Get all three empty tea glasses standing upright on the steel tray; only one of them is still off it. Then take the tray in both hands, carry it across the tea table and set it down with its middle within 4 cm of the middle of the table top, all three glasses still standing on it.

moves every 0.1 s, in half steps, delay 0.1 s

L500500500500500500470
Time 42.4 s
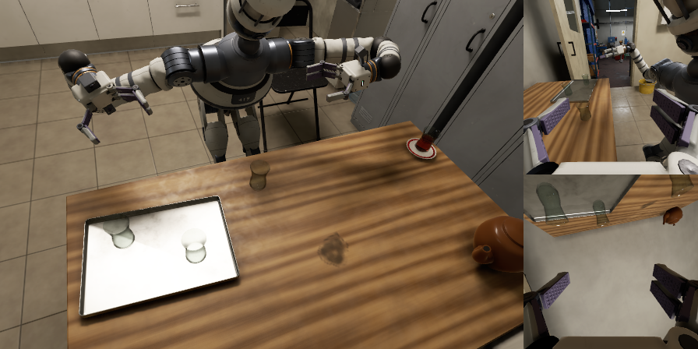C549 R433621384567517428574473562120e380666463 L550621439407515467468505595120e621629521

L497504494501500499500
L493508487501498496500
L486520475504496490500
L477532458508494486500
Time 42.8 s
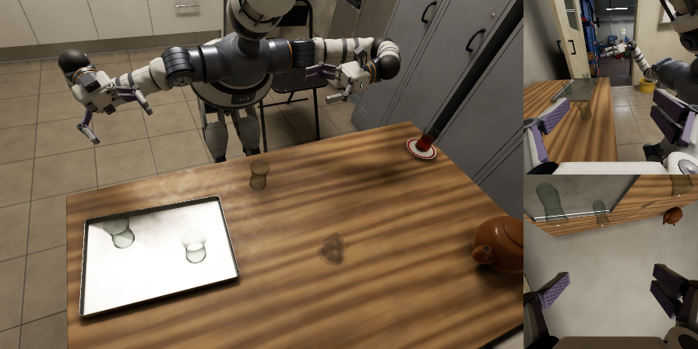C549 R433621384567517428574473562120e380666463 L549622437407517467467504594119e621629519

L468544441511494480500
L460554427514492477500
L455560420514490474500
L455562417512490476500
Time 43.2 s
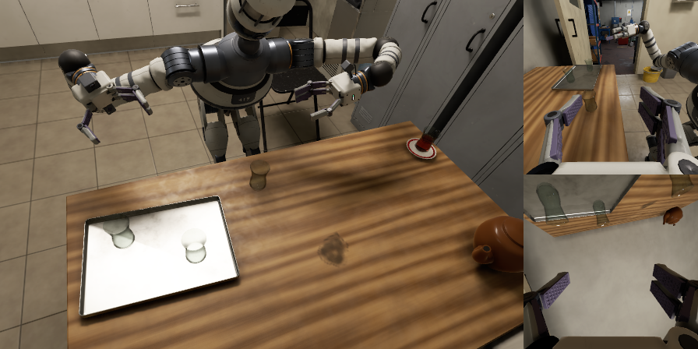C549 R433621384567517428574473562120e380666463 L541632423413534465463501593090e619622504

L455562417510492479500
L455562417510492482500
L454562421508492483500e460482413
L454564427506492486500
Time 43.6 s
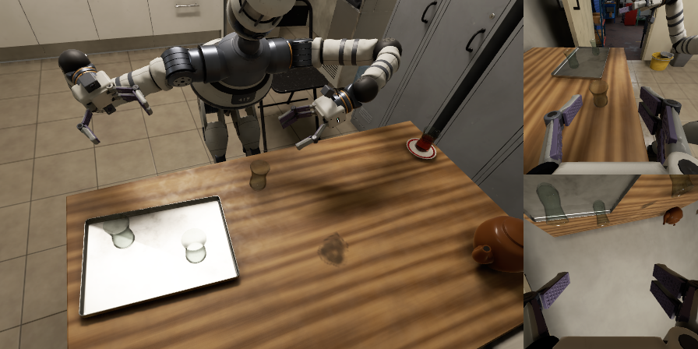C549 R433621384567517427574473562120e380666463 L533643409419547465460500592090e614617490

L458560440504494490500
L463556452504496493500
L471542469501496496500
L480530483
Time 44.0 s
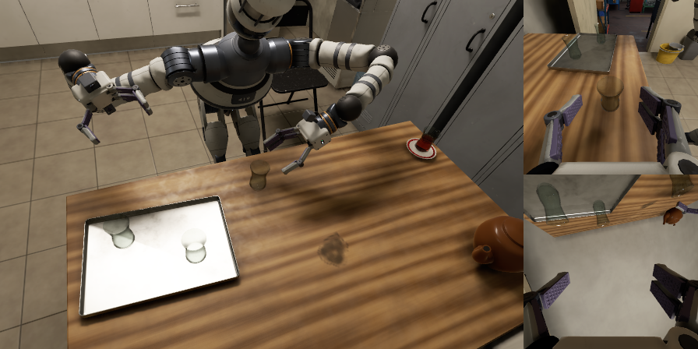C549 R433621384567517427574473562120e380666463 L524654398423553465458499591090e606617476

L491516494
hold
L500500500
L500500500
hold
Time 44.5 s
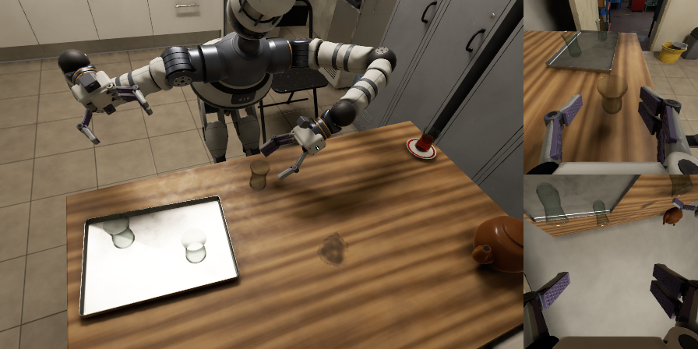C549 R433621384567517428574473562120e380666463 L523657397424553463457500590090e604617473

L499502499
L497508497
L491516494
L486528492
L479538487
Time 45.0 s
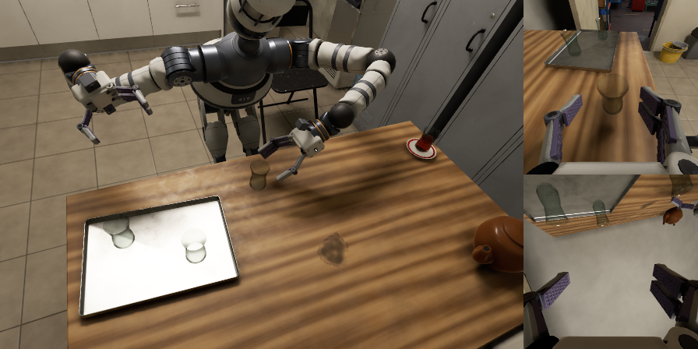C549 R433621384567517428574473562120e380666463 L521659396424553464457500590090e603618472

L473546485
L472548486
L476542488
L482530490
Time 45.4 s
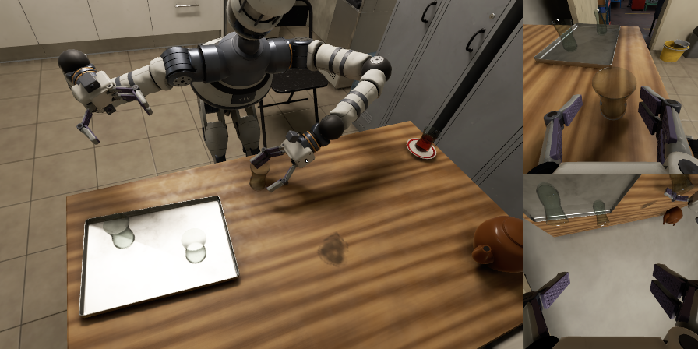C549 R433621384567517428574473562120e380666463 L516668393424553464457500590090e600622467

L489518494
L494510497
hold
hold
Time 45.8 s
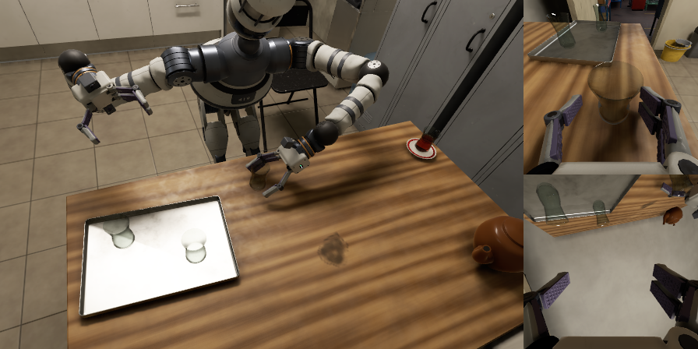C549 R433621384567517428574473562120e380666463 L514672392424553463457500590090e598624465

L500500500500500500460
L500500500500500500460
L500500500500500500460
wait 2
L500500500500500500460
L500500500500500500470
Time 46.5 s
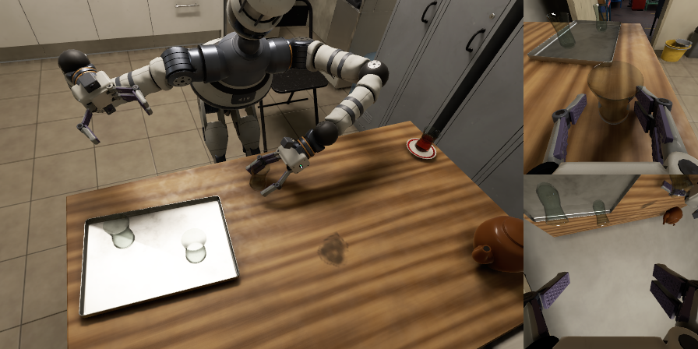C549 R433621384567517428574473562120e380666463 L514672392424553463457500590066e598624464

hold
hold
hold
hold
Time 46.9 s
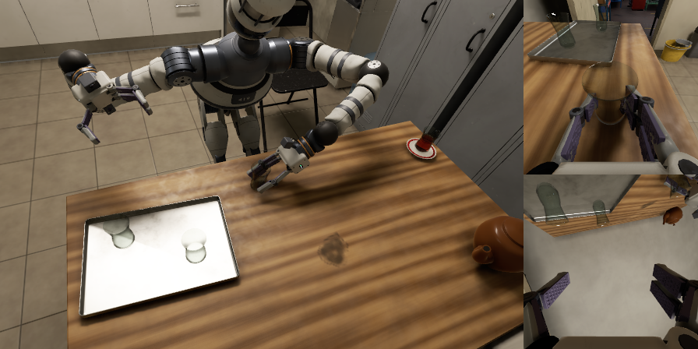C549 R433621384567517428574473562120e380666463 L514672392424553463457500590047e598624464

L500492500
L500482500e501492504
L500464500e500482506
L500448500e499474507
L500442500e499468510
